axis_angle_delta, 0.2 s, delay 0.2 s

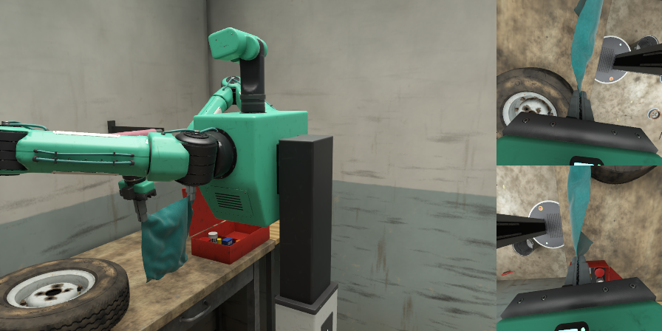R 363 -61 302, -1 8 -100, 99 12 0, 2. L 360 171 291, 1 -15 -99, -100 -1 -1, 2. Base. Camera -547 971 656, 53 -83 -17, -84 -54 -2

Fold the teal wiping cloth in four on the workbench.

right position: -0.4 0.0 -0.8; rotation: 0.06 0.00 -1.00 6.2; gripper: 0.0
left position: 0.0 0.1 0.5; rotation: 0.99 0.02 0.12 3.5; gripper: 0.2
base: 0.0 0.0 0.0
